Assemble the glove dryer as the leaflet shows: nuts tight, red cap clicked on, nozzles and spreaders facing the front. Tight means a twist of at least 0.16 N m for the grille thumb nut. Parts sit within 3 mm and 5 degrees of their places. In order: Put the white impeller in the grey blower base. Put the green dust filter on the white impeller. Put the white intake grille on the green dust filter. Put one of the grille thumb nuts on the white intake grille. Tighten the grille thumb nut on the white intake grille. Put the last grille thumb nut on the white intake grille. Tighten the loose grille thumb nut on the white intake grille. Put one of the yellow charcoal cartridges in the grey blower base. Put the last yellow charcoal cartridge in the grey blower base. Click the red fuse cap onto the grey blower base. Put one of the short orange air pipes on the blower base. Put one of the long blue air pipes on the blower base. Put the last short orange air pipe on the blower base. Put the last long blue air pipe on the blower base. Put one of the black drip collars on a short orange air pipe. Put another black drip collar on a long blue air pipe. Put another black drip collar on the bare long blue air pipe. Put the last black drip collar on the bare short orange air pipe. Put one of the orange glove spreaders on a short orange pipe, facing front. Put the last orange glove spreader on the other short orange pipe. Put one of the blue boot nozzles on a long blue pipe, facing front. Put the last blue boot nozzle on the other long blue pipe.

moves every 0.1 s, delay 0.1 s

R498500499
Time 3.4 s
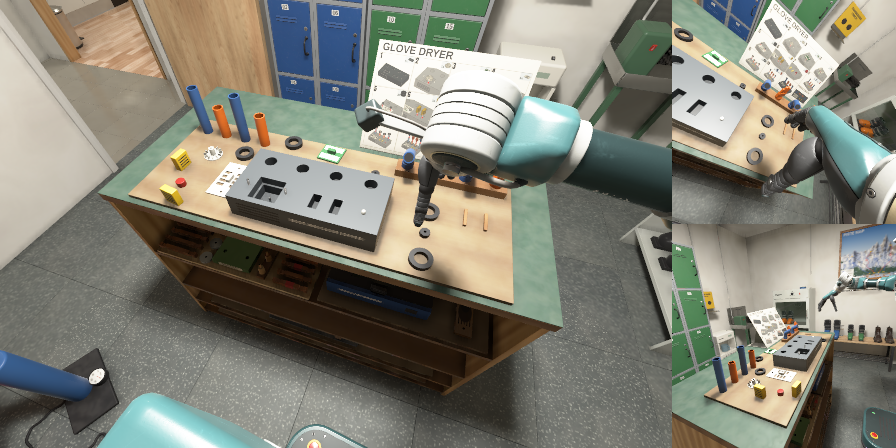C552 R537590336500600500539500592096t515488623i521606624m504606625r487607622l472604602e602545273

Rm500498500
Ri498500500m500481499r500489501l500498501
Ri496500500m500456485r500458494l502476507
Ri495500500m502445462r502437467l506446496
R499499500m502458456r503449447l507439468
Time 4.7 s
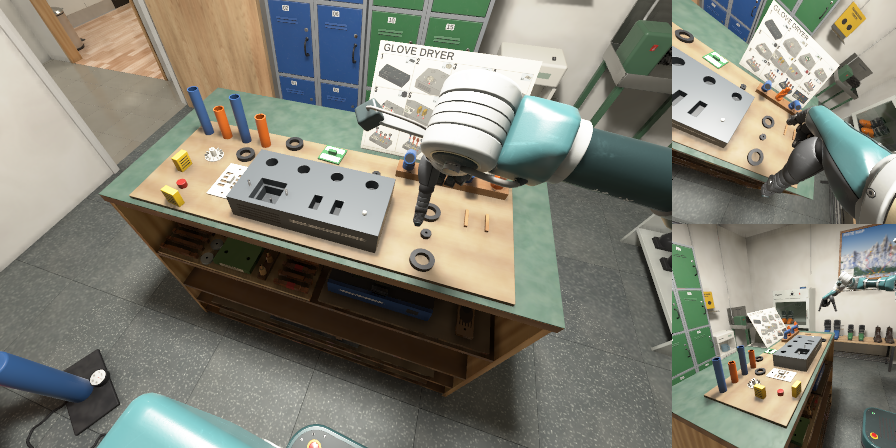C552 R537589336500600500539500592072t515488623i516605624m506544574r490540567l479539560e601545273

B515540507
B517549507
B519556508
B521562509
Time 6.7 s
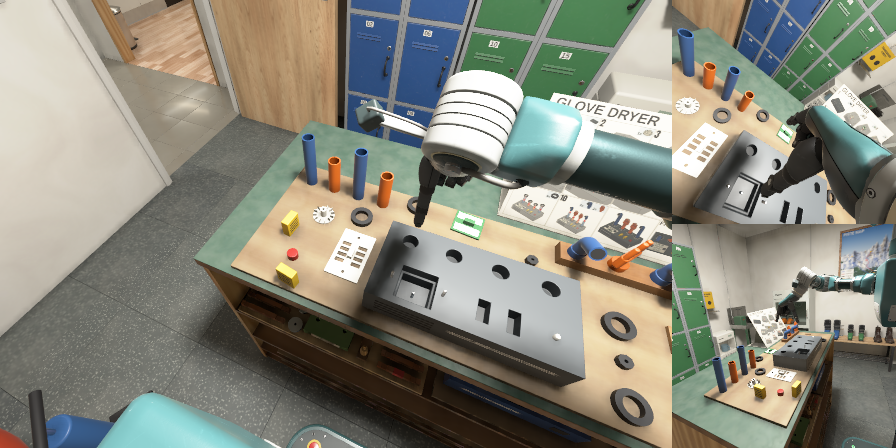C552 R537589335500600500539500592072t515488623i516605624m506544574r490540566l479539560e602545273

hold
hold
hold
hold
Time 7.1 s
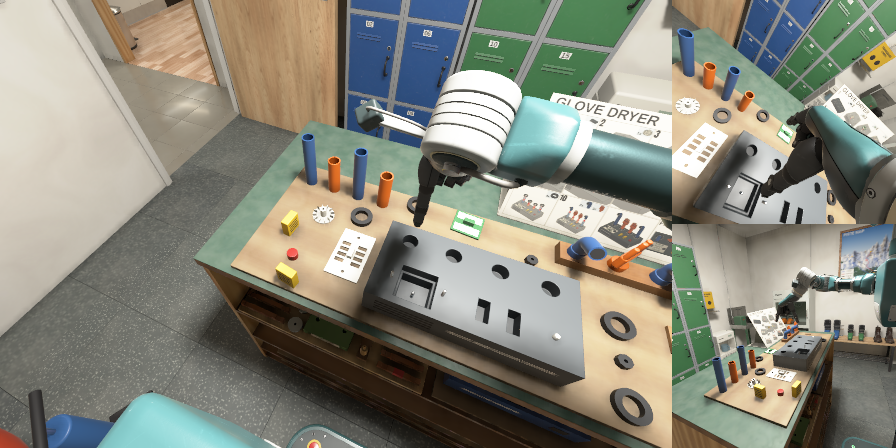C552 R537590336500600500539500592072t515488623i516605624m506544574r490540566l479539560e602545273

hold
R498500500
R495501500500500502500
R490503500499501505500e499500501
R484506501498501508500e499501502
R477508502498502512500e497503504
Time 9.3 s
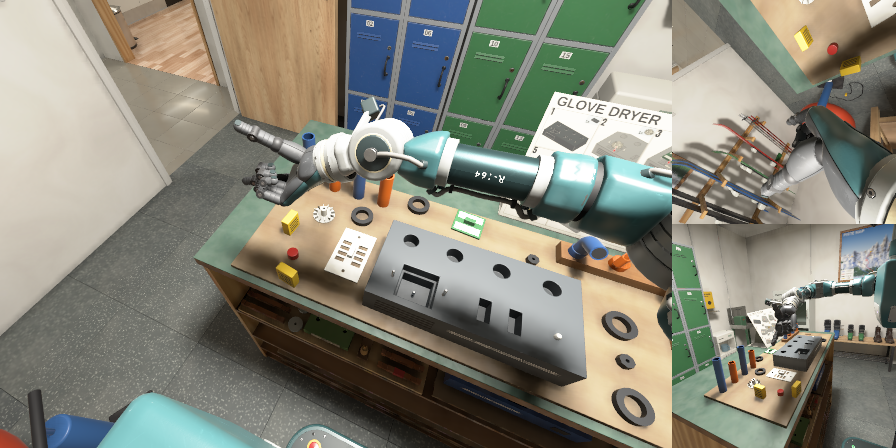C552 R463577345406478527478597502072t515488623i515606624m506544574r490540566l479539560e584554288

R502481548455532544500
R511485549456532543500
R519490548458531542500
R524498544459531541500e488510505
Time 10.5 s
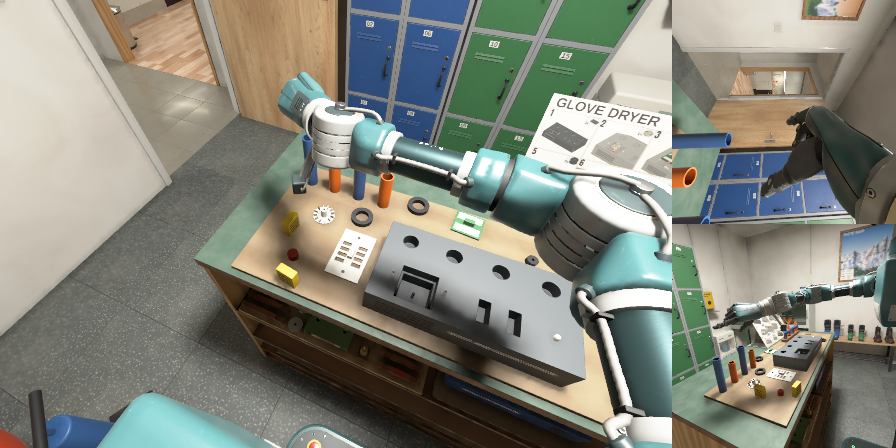C552 R487587388522559578420465549072t515488623i515606624m506544574r490540566l479539560e568561295

R509529486472526521500e488501504
R506523486475526520500e488498504
R505517486477525518500e488498504
R503510487480524516500e489498503
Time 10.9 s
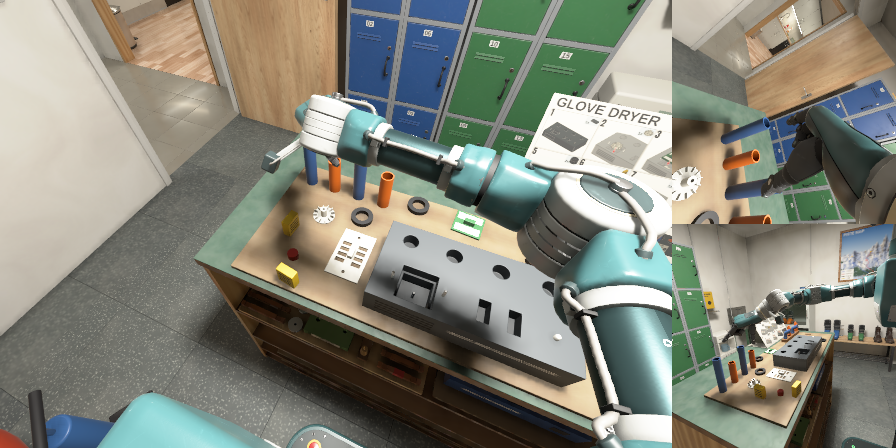C552 R492600382521590539456473586072t515488623i515606624m506544574r490540566l479539560e564561296

R501506488483523515500e489499503
R500502490486521513500e490497503
R500500492488517511500e491498503
R500498495491513508500e493498502
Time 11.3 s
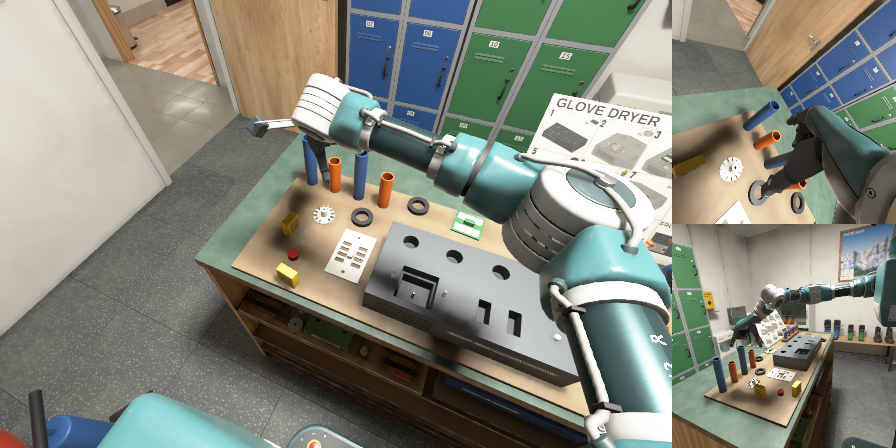C552 R492604376508599510491490599072t515488623i515606624m506544574r490540566l479539560e560560297

R499498496494509505500e495498501
R499499497497506502500
hold
hold
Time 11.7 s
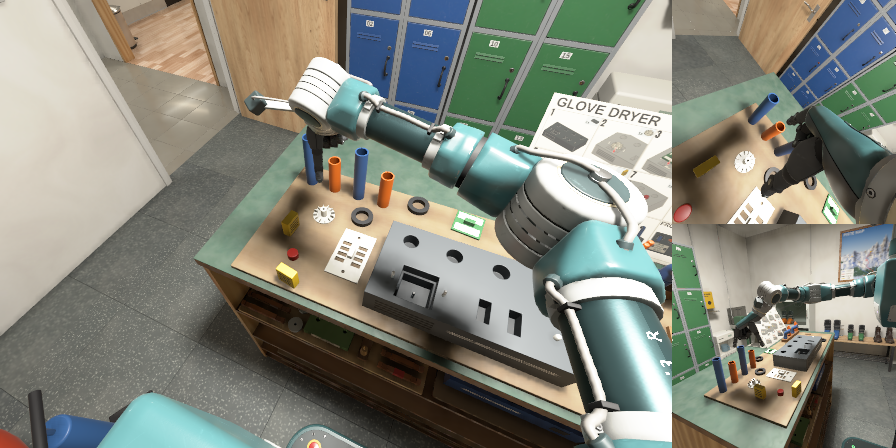C552 R492604374500600500506500600072t515488623i515606624m506544574r490540566l479539560e558559298

hold
hold
hold
R499499498
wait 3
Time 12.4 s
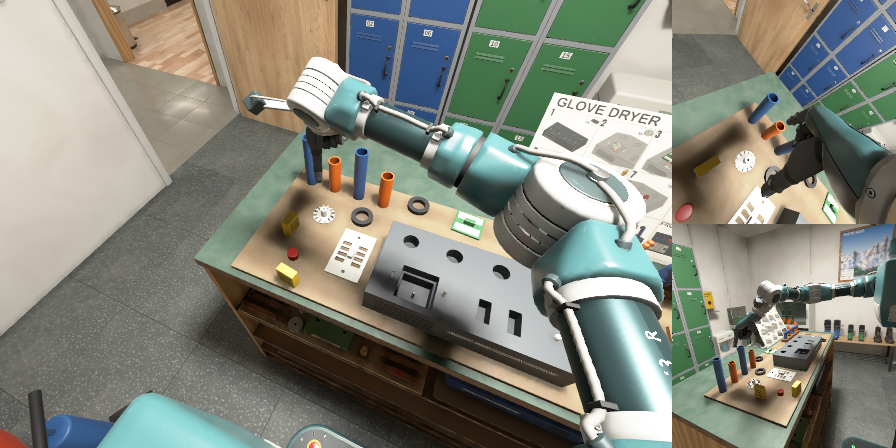C552 R492604374500600500506500600072t515488623i515606624m506544574r490540566l479539560e558559298

R500503499500494501500t500505501i500496501
R500508499500488501500t500510501i500490501
R501515498500481500500t500512501i500489501
R500522498500479500500t500513500i500487500
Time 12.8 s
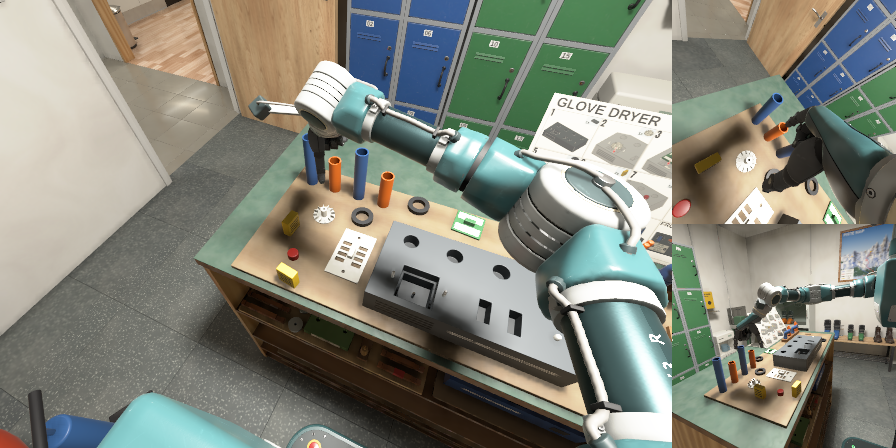C552 R492606374500600500496500600060t515495624i516598625m506544574r490540566l479539560e560561298

R500532499500481500500t500512500i500487500
R500542499500487501500t500513500i500487500
R500549499500493501500t500514500i500487500e500525495
R500551499t500512500i500488500e497523495
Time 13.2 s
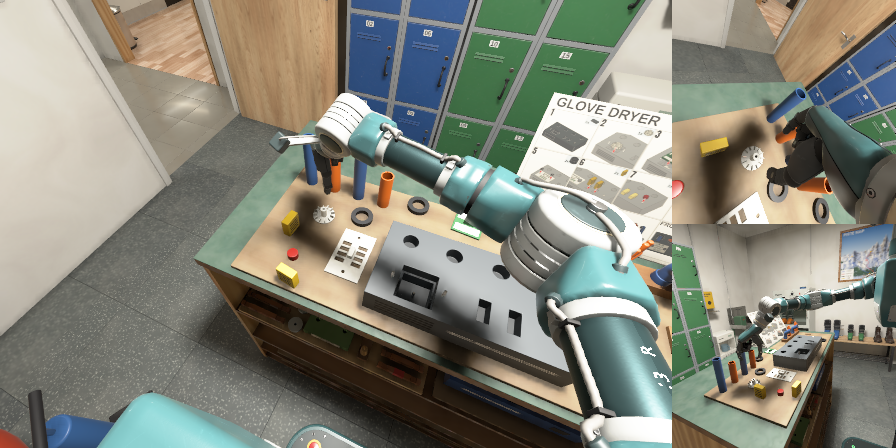C552 R492620374500600499472500596037t515510624i516582625m506544574r490540566l479539560e563568296

R499541498t500510500i500488500e495520496
R499528498t500509500i500496500
R499514499t500502500i500496500
R500507499t500503500i499498500
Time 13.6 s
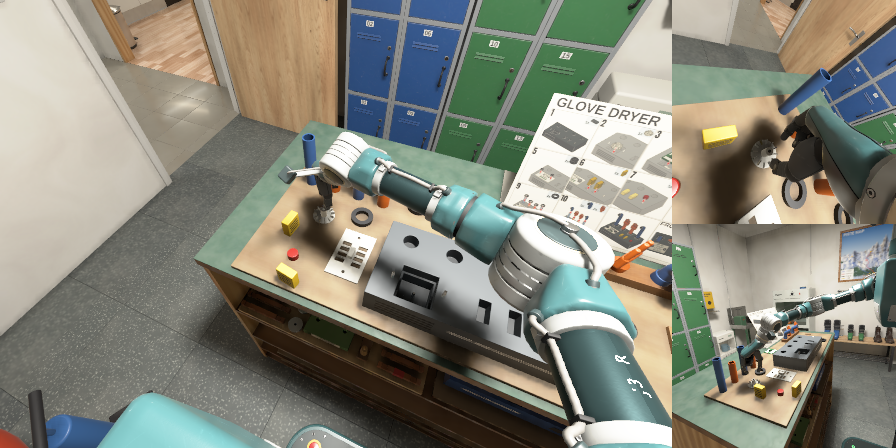C552 R492635374499600499471500596019t515523624i516571625m506544574r490540566l479539560e561577294

Rt500502499i500496499
Rt501515496i501485496m500500498r500501498l500500498
R499500499t500503500i500497500m501500500r500500499l500500499
Rt501511498i501490498m500500498r500500498l500500498
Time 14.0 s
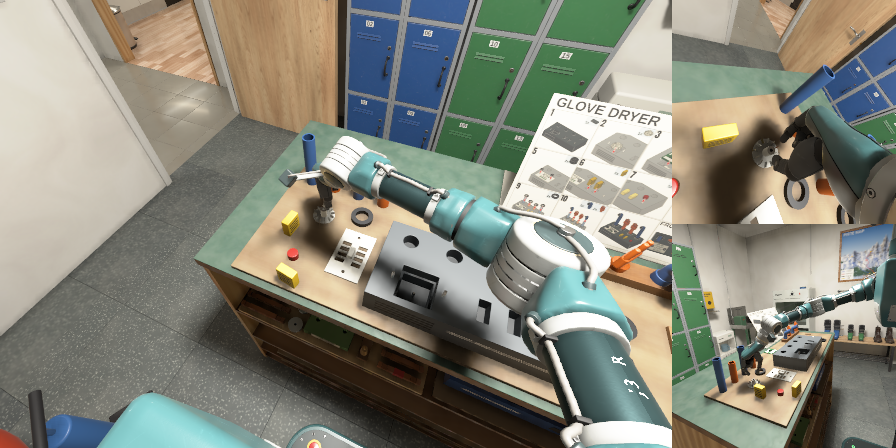C552 R492636374499600500472500596006t516531623i516561623m506544573r490540565l479539559e561578294

Rt499493502i499508502m500500501r500500501l500500501
hold
hold
R499508500501500499500m500500501
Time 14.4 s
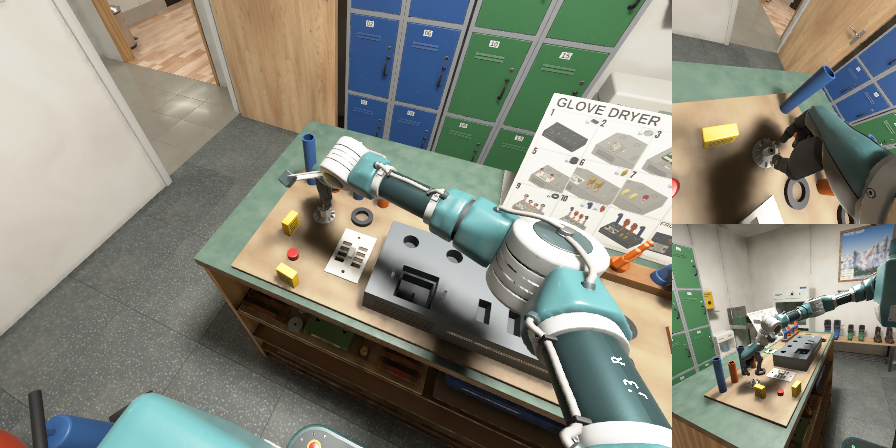C552 R492636374499600500472500596013t515527624i515567625m506544574r490540566l479539559e561578294

R499516500
R498520499
R499516499500501499500t501504500i500498500
R498510499t500506500i500496500
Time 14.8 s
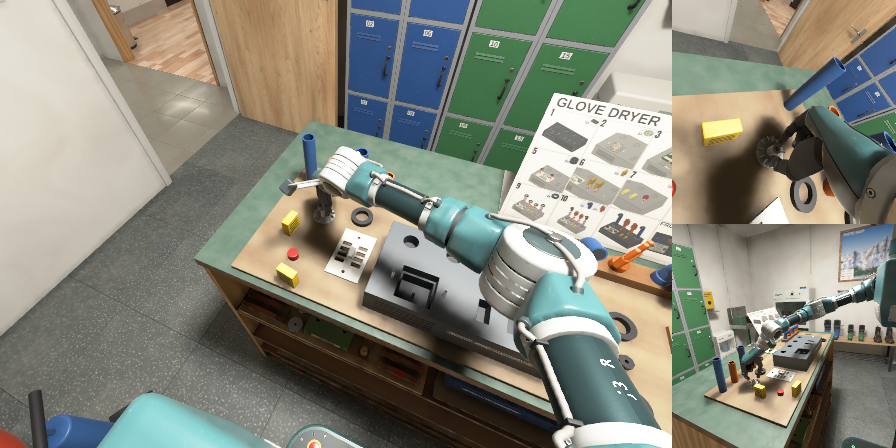C552 R492642374500600500472500596015t515525624i515568625m506544574r490540566l479539560e559580293

R499505499i500496500
R499502499t500505500i500496500
R500501499t500504500i500496500
Rt500504500i500496500
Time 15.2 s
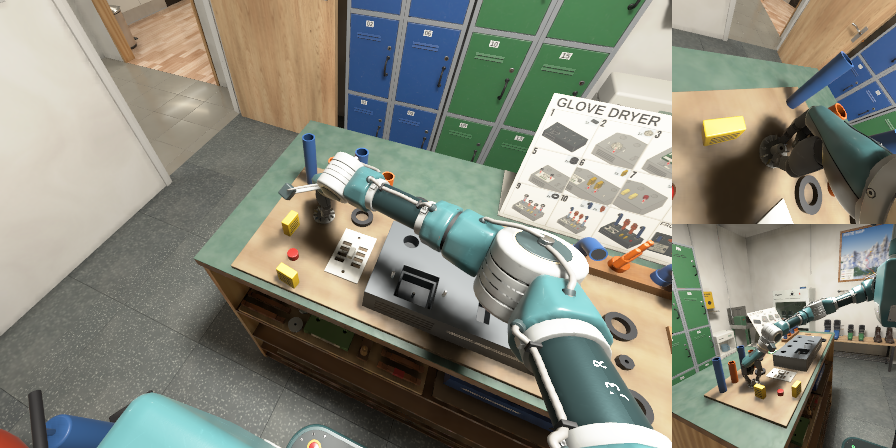C552 R491644374501600500472500596007t515531624i515564625m506544574r490540566l479539560e558582293

Rt500504500i500495500
Rt500502499i500497499
Rt501508497i502492497m500500498r500500498l500500499
Rt501515495i502486495m500500497r500500497l501500497
R500493499t502517494i503485494
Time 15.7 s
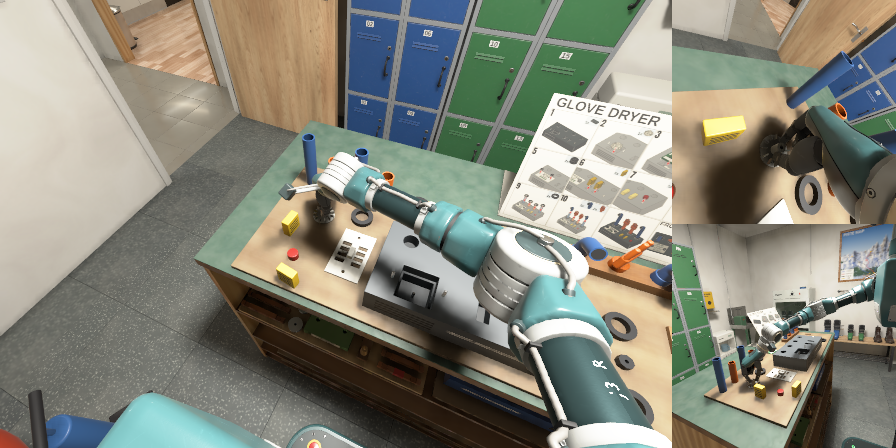C552 R491644374501600500472500596003t515534624i516561625m506544574r490540566l479539559e558582293

R500481499i502485495m500500497r500500497l501501497
R503468494m500500497r500500497l501500498e513483502
R509460486500499500500m500500497l500500498e525479499
R519462475m500500497r500500497l500500498e538480493
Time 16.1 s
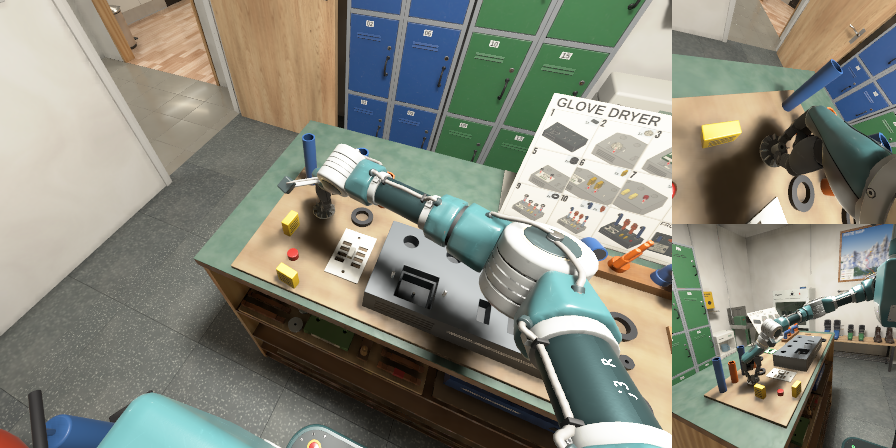C552 R492638374501600500472500596001t514535624i516560625m506544570r490540562l479540556e561579293

R529471463500498500500
R535481455m500500497r500501497l500501498
R537486452499498500500
R537487452499498500500m500500497l500501498
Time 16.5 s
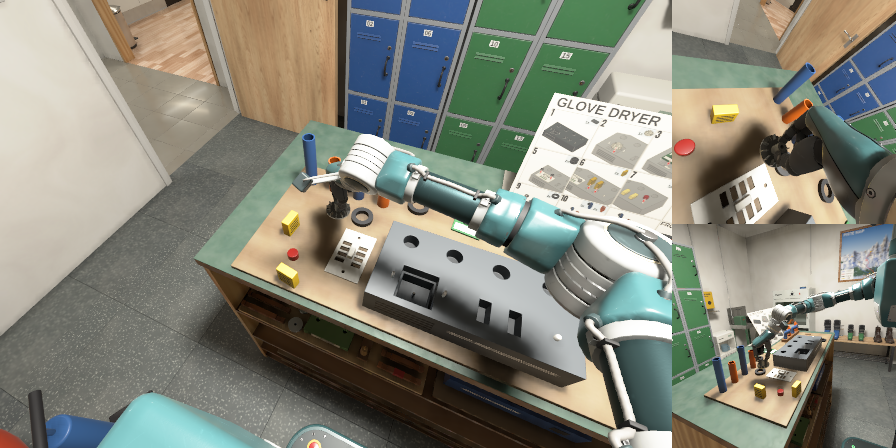C552 R501627363501600501471499596001t514536624i516560625m507544568r490540559l479540554e579573288

R536487452499497500500t503515495m500500497r499501498e547493466
R536488452e545490463
R536488452499498499500e543489460
R536489452499498499500m500501499r500502499l500501499e539490457
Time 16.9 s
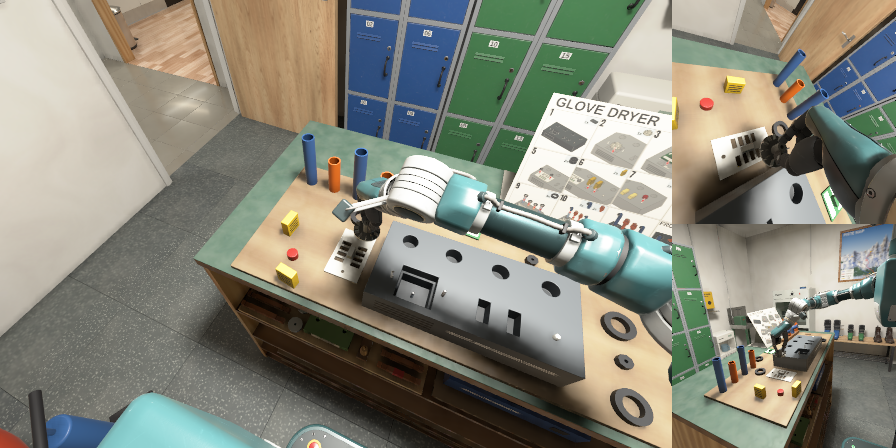C552 R518621342500600501468499595001t515535624i516560625m507544564r490542556l478541552e598571275

R536488452499497499500e538489452
R533495455e532492452
R529508461499498500500
R520519472
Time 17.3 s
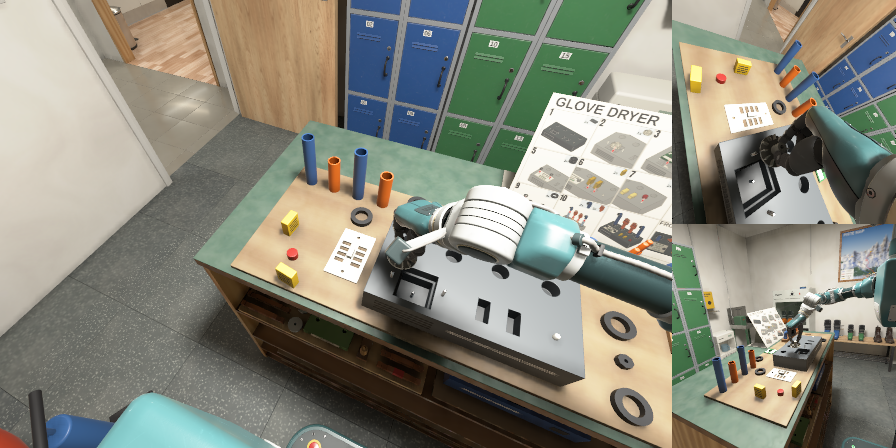C552 R533616324501600501465499594002t515535624i516560625m507545563r490543556l478542551e612567257

R510522485
R502517496
R499510500
hold
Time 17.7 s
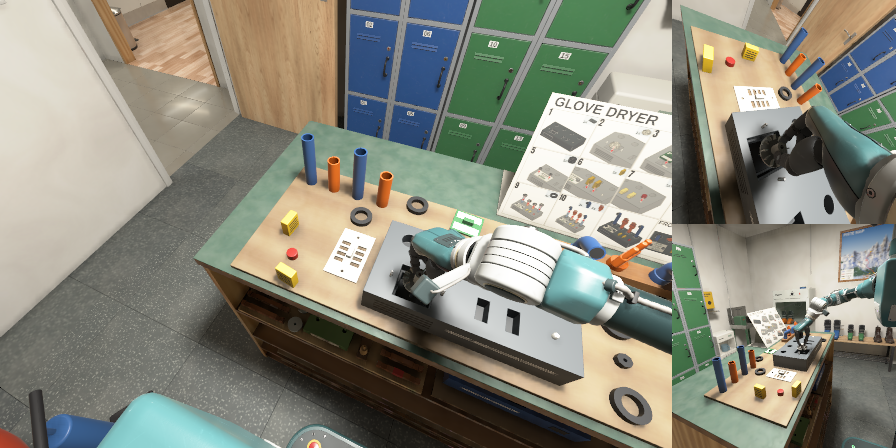C552 R538624317501600500464500593002t515535624i516560625m507545563r490543556l478542551e616570247

R498501499
hold
hold
hold
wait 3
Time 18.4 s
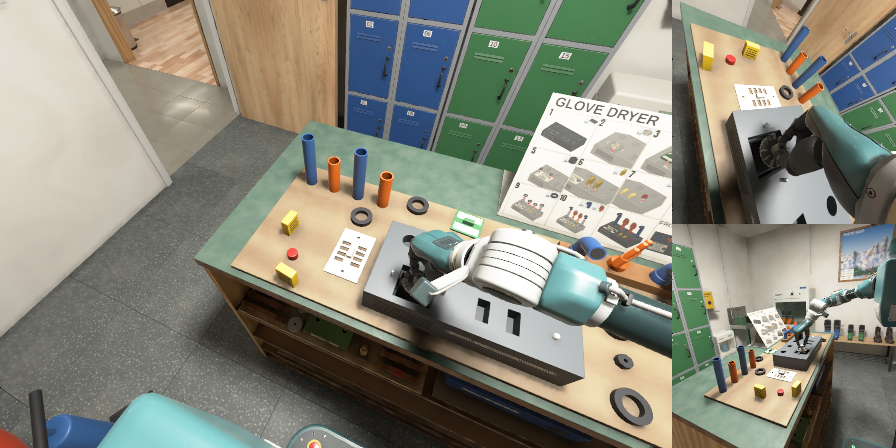C552 R538625317501600500464500593002t515535624i516560625m507545563r490543556l478542551e616570247

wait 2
R498507499501500500500
R499514499
R499517498502500501500
R500514498
R499509498
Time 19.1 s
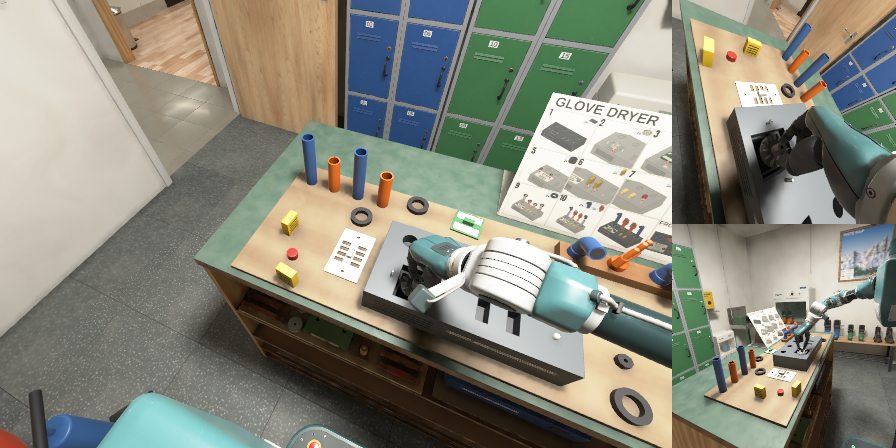C552 R538629317500600502464499593002t515535624i516560625m507545563r490543556l478542551e616573246

hold
hold
hold
Rt504515495
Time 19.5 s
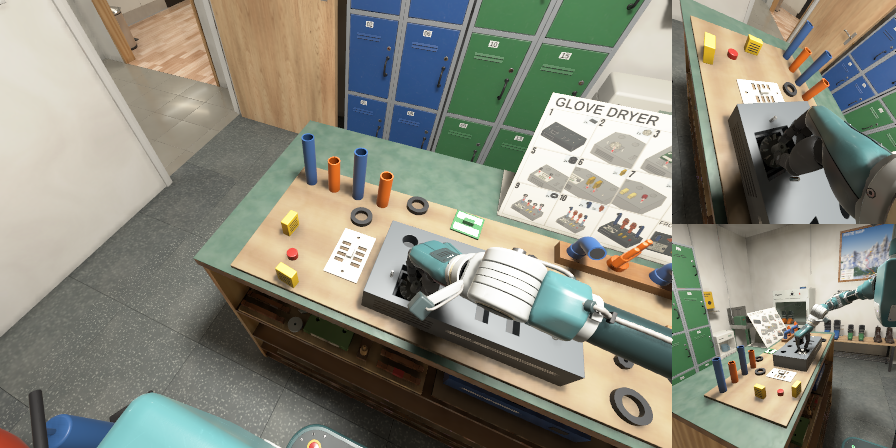C552 R538632316500600503464498593002t515535624i516560625m507545563r490543556l478542551e616575245

R499502499
R499504500
R499506500
R499506500
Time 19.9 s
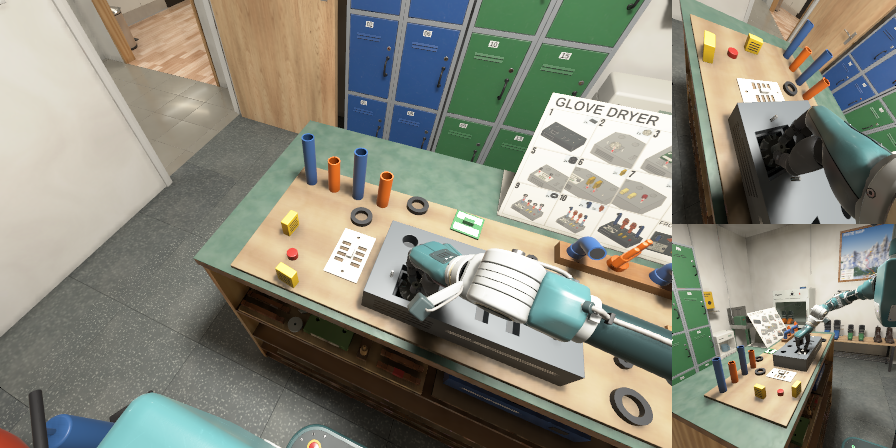C552 R538633317500600503464497593002t516535624i516560625m507545563r490543556l478542551e616575245

R499506499
R499506499
R498504499
R498502499
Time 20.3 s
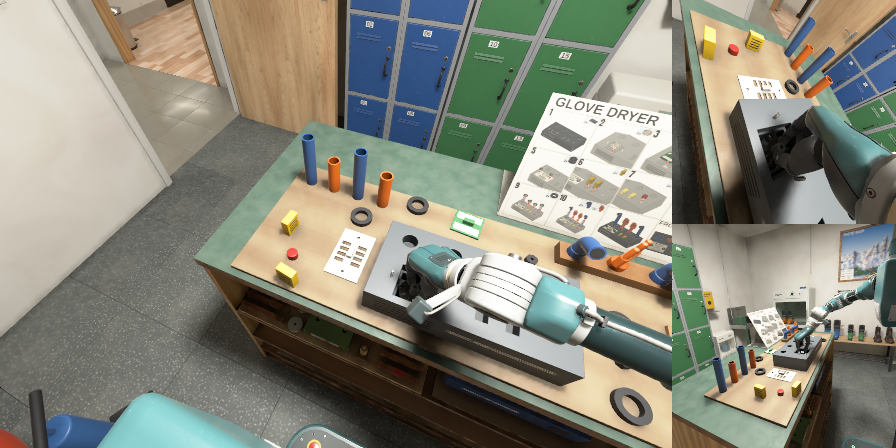C552 R538635316500600503464497593002t516535624i516560625m507545563r490543556l478542551e616577244

hold
hold
R499501499
R499507500
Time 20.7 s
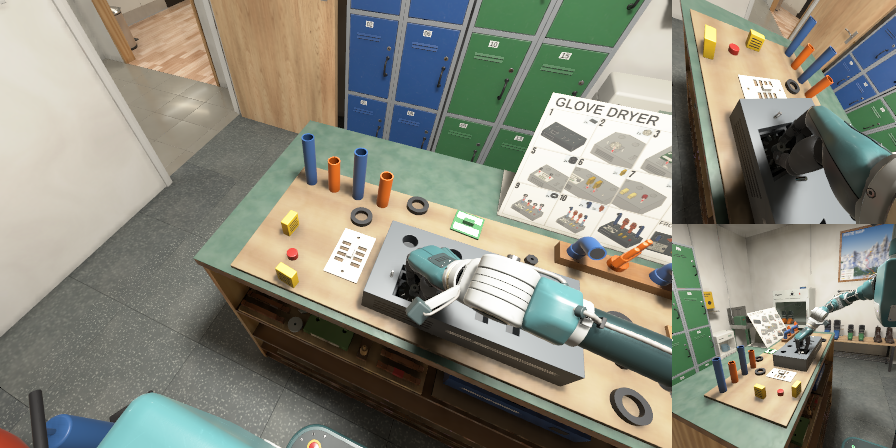C552 R538636316500600503464497593002t516535624i516560625m507545563r490543556l478542551e615577244

R499513500
R499511499
R498505499
Re501498500
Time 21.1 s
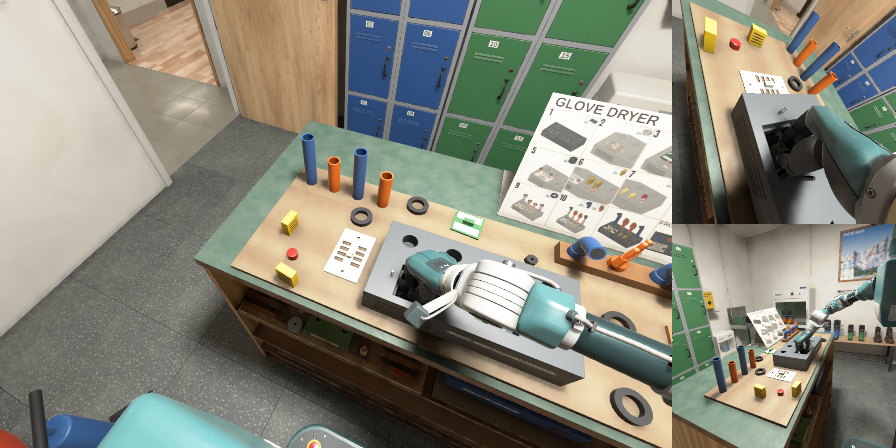C552 R538640316500600502464498593002t516535624i516560625m507545563r490543556l478542551e615579244

hold
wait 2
R499499499t501508498i501492498
R499498499t501500500i500499500
Rt500499500i500501500
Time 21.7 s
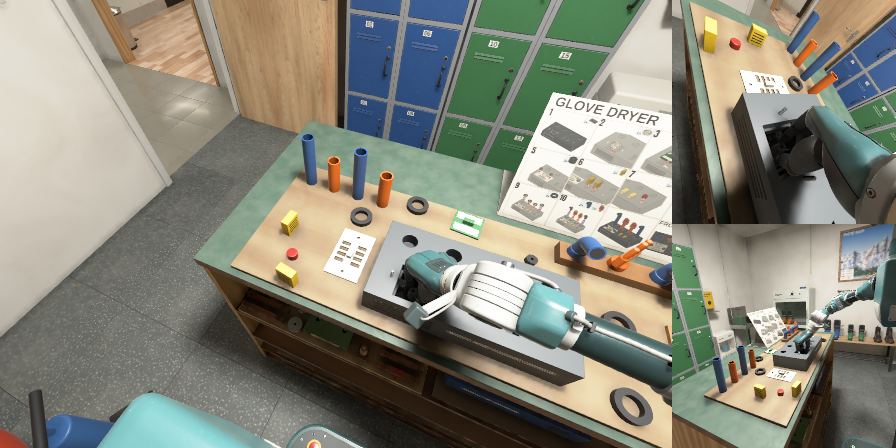C552 R538640316499600503464497593002t516535624i516560625m507545563r490543556l478542551e615578244

R498498500t500498500i500501500
R499498500t500498500i500501500
R499495500t500497500i500502500
R499486500t500493500i500506500m500499504r500498504l500499503
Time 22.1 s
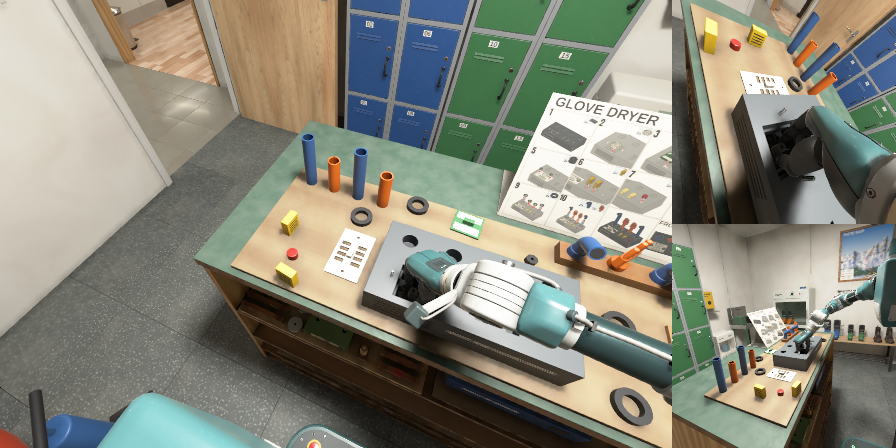C552 R538639316499600503464497593006t515533624i515562626m507545563r490543556l478542551e615578244

R498476499
R498472499m500499508r500498507l501498506
R499476499t500498500r500500504l501499503
R499485500m500500503r500500504l500500503
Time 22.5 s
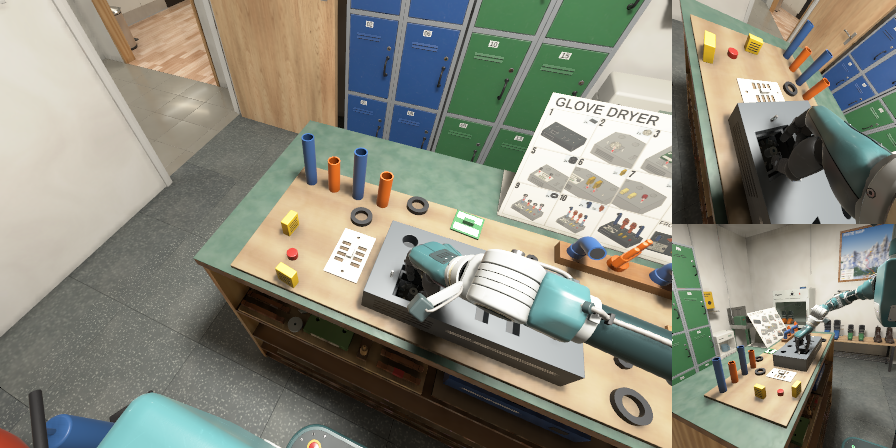C552 R538631316500600503464497593014t515527624i515568626m507544567r490541560l478541554e616575245

Rm499500502r500500502l500500502
Rm499500502r500500502
Rr500500502
Rm500500502l500500501
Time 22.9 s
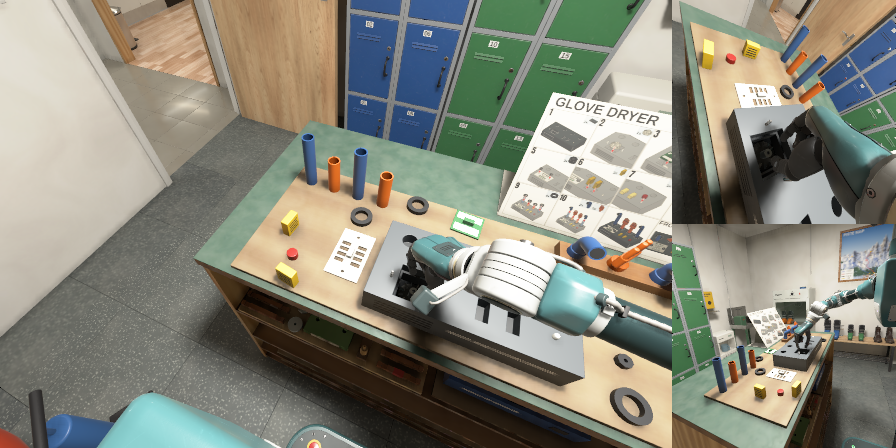C552 R538628316500600503464497593015t515526624i515569626m506543572r490541564l478540558e616573245

Rt500498500i500501500m500500502
Rt500491502i501511502m500501511
Rt500478502i503524501m499513534r500499500
Rt500469499i504527499m498544548l501499501
Rt500471497i506522498m500558539r500499501
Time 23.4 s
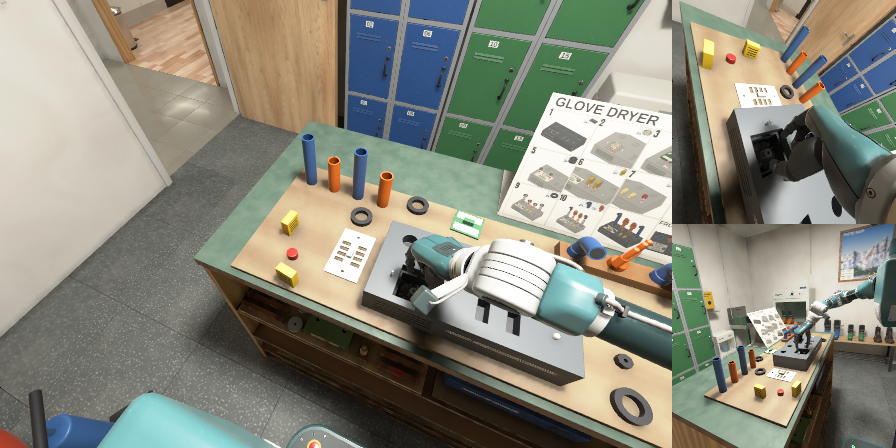C552 R538628316500600503464498593030t515517626i516580628m506544587r490541566l478540559e616573245

Ri506514498m501544517
Ri504508498m502524501
Rm501510499
hold
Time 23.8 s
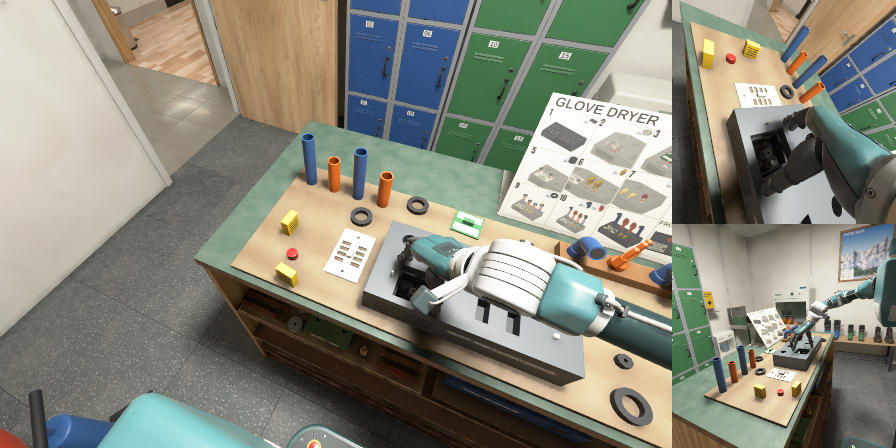C552 R538628316500600502464498593096t515488623i523603625m506600625r490540566l479539560e616573245

R499494500t500505501i500496500m500491500
R500483501t500511501i500490500m500487500e503488500
R508480510500505500500t500513501m500487500e502487502
R520487524500512500500t500513500i500495498m500489500e500492504
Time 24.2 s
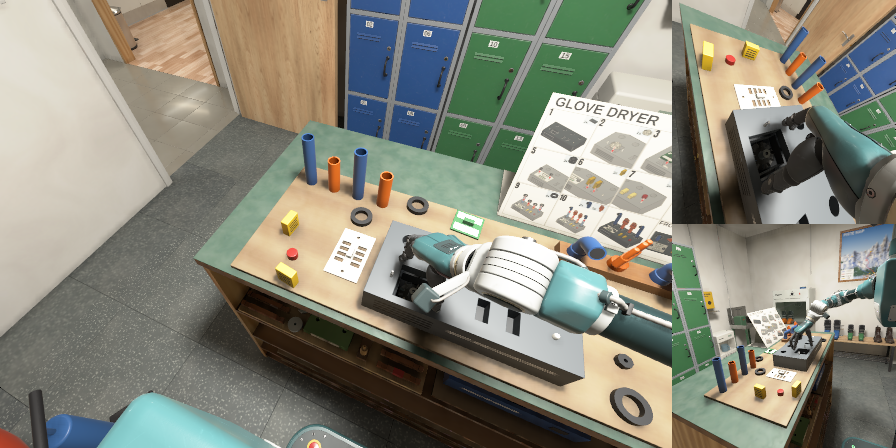C552 R538626317500600502464498593094t515491624i523599626m506600625r490540566l479539560e617571245

R530498536500518500500t500513500i500494499m500488500e498497507
R535503542500521500500t500513500i500489500m500488500
R536506543499522500500t500513500i500487500m500488500
R536507543499522500500t500511500i500488500m500488500
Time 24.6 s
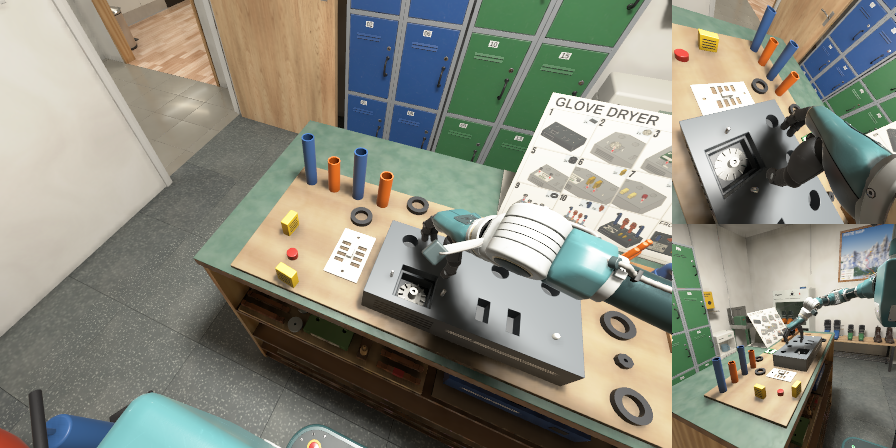C552 R549622330500600502485498599060t515509624i523587625m506582625r490540566l479539560e616569248

R536507543500522500500t500510500i500488500m500488500
R537508543500522499500t500509500i500488500m500495500e489503520
R537508543500522499500t500508500i500495500m500496500e487501523
R536507544500521499500t500503500i500495500m500498500
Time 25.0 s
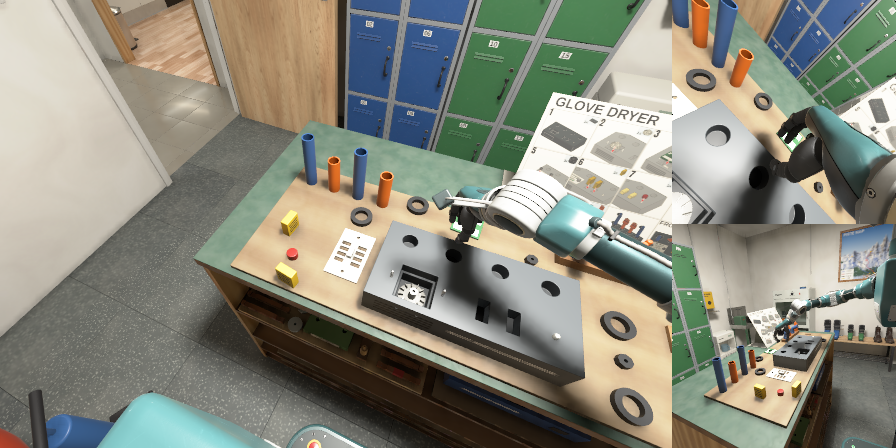C552 R565626347500600500515500599032t515522624i523571625m506569625r490540566l479539560e612571255

R534511541500520499500i501500500m501500500
R530517535500518499500t500503499i500496499m500498499r500500499l500500499
R521521524500513499500t500501500i500499500m500499500l501500500
R509520512t500505499i500497499m500498499l500500499
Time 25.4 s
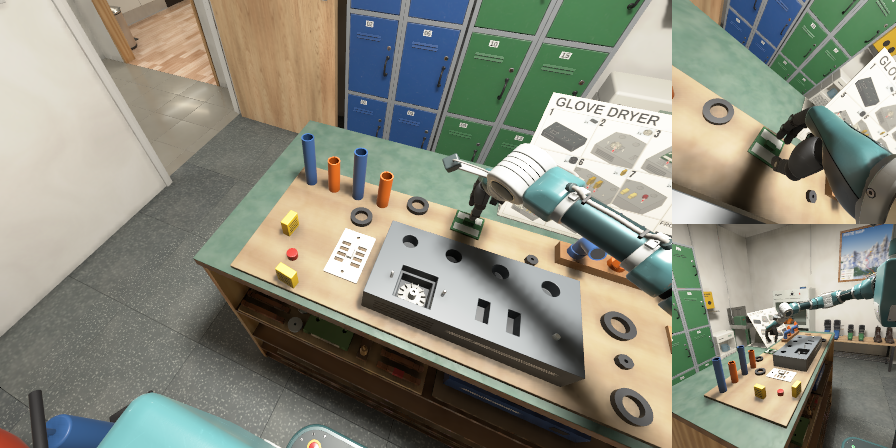C552 R579631364500600499542501591026t515526624i524567625m507567625r490540566l479539559e605573265

R501515503501502500500t501510498i499495499m500495499r500500498l500501498
R499508499t500499500i500500501m500500501r500500501l500500501
R499504499i500502501r500500501l500500501
Rm500503501
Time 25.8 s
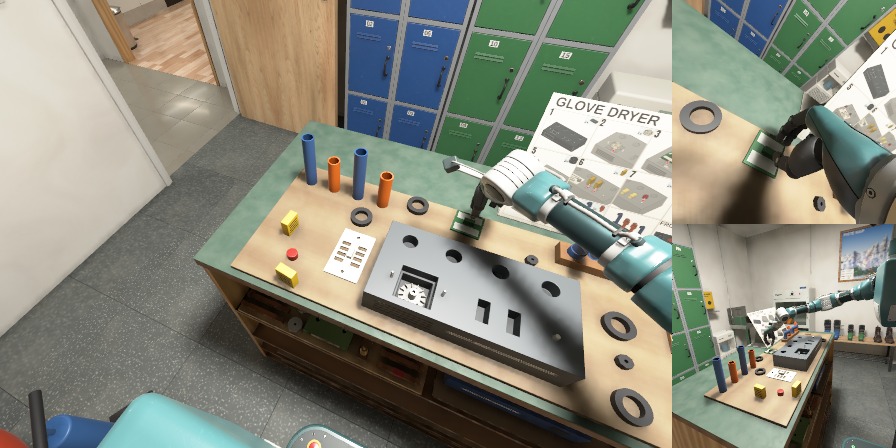C552 R581637367500600499548501588015t516533623i523563625m506564624r490540565l479539558e602576267

hold
hold
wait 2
R498508499
R498517499e496506502
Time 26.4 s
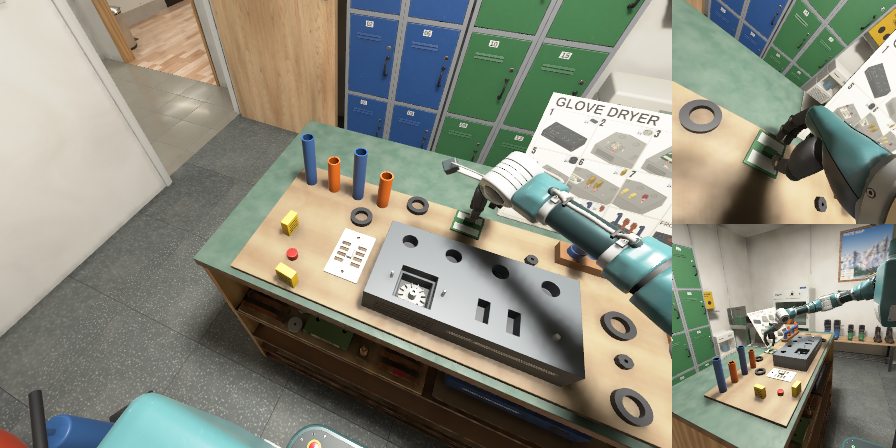C552 R582638367500600500547500588024t515527624i523566625m506567625r490540566l479539559e602576267

R498520499500500499500e495507503
R498515500t500502500i500497500m500497500e496506502
R498510499t500504500i500495500m500495500
R499505499i500495500m500495500
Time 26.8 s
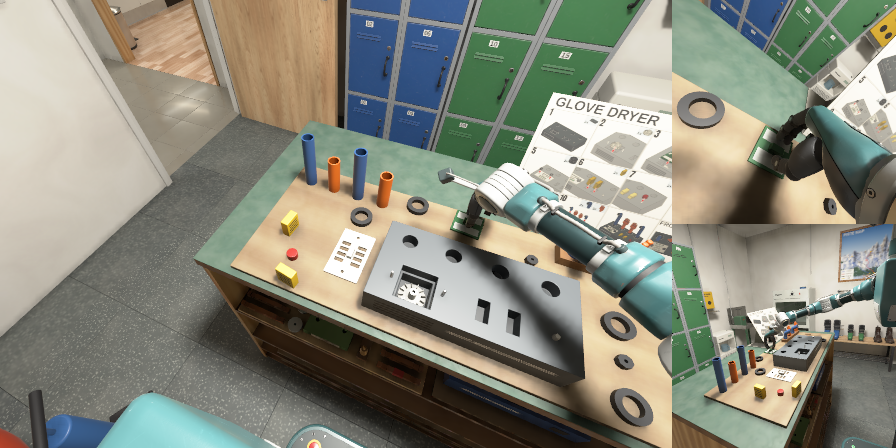C552 R581644367501600500547500588023t515527624i523566625m506566625r490540566l479539559e601579268

R499502500t500504500i500495500m500495500
Ri500495500m500495500
Rt500503501i500494500m500495500
R499499499t500503501i500494500m500495500
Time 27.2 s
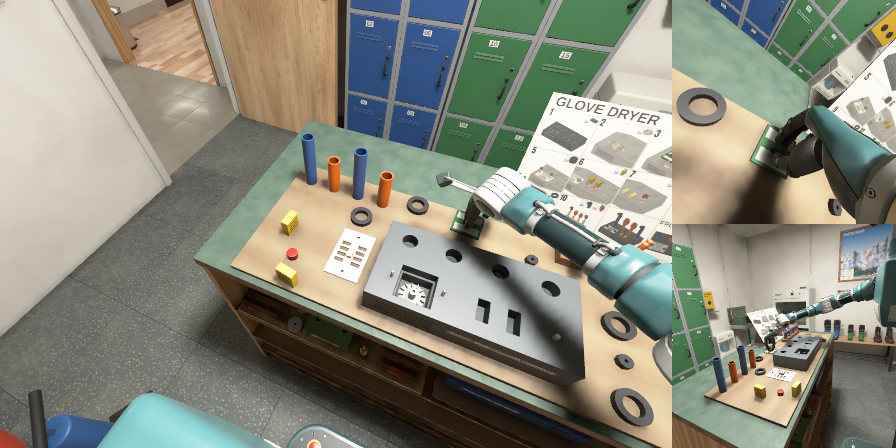C552 R581646367501600500547500588013t515532624i524560626m506560625r490540566l479539559e600580268

Rt500499500i500497500m500494500
Rt500507497i499496498m500497498r500500499
Rt501515494i498493496m499495496r500500497l500500497
R499495499t502523492i498492496m499493495l501500497
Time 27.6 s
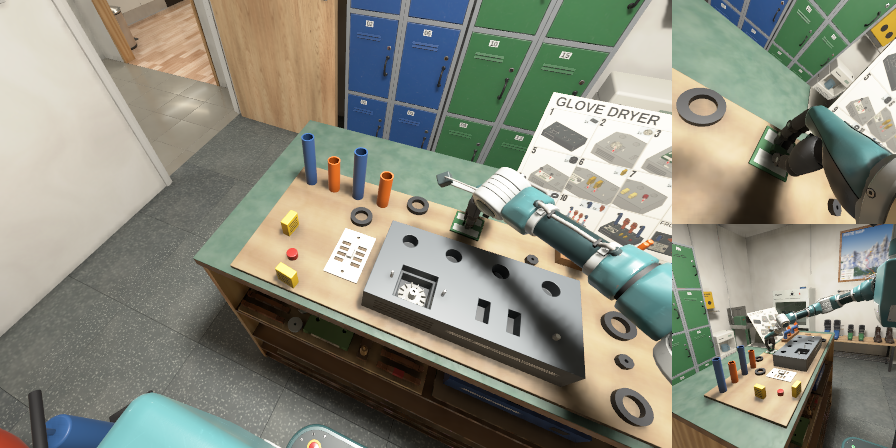C552 R581646367501600500547500588009t515531625i524555626m507555626r490540566l479539559e600579268

R499486499t502520493r500500497
R499476500i498491497r500500497l501501498
R498469500l501501498
R498469500r500500497l500500498
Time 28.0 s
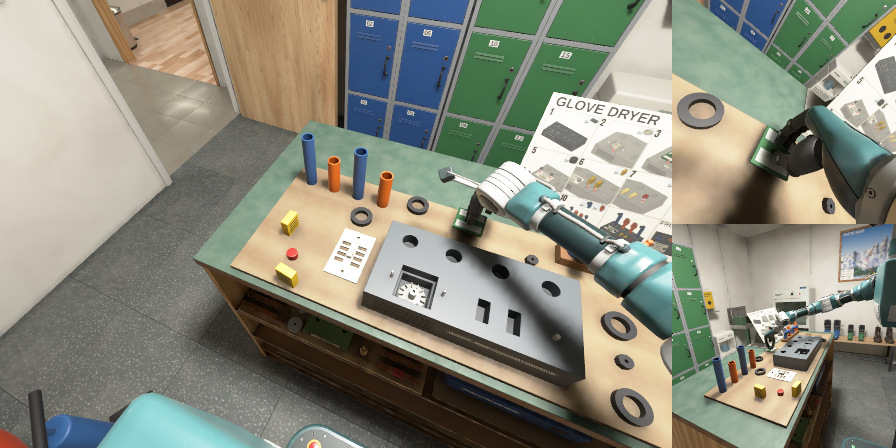C552 R581641367501600500548500588007t515534624i523556625m506556625r490540562l479539556e601578268

R498475499i499490496r500500497l500500498
R499485499
Rr500501497l500501498
hold
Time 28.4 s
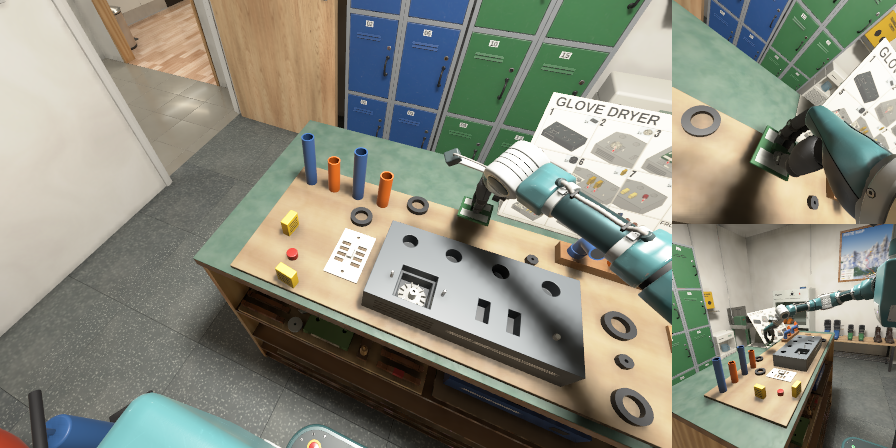C552 R581632367501600500547500588007t515534624i524556625m506556625r490540559l479540554e603574268

R498499499
R498499499r499501499l500501499e500497500
hold
hold
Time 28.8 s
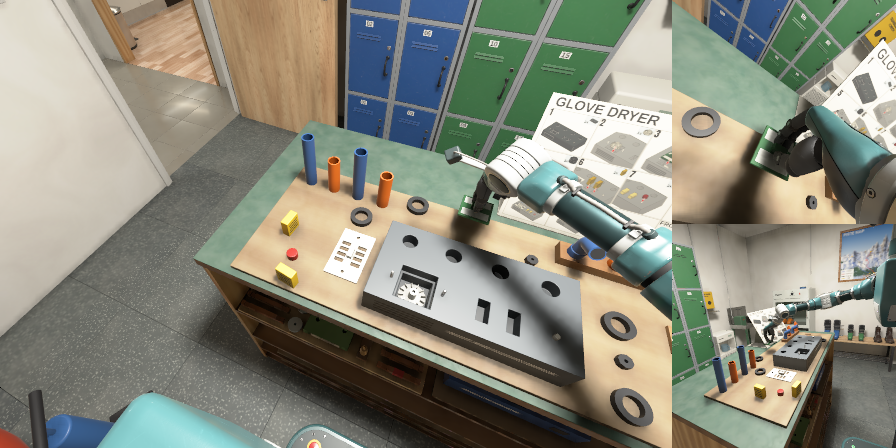C552 R581631367501600500547500588006t515534624i524556625m506556625r490541557l478541552e603573268

Rr500502499
R499496499e500496500
R499488499e500489500
R499479500e500481500
R498473500e500478500
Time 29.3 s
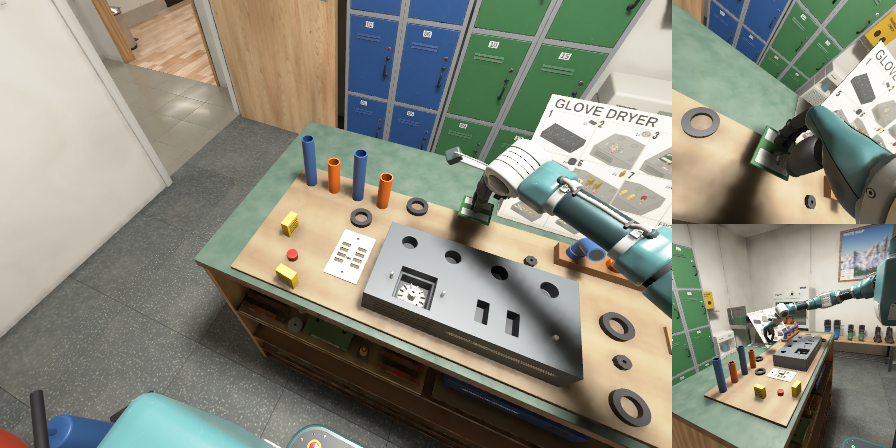C552 R581631367501600500547500588006t515534624i524556625m506556625r490543556l478542551e603573267

R498473499e500477500
R498474499e500477500
R499477499e500478500
R499480500e499480500
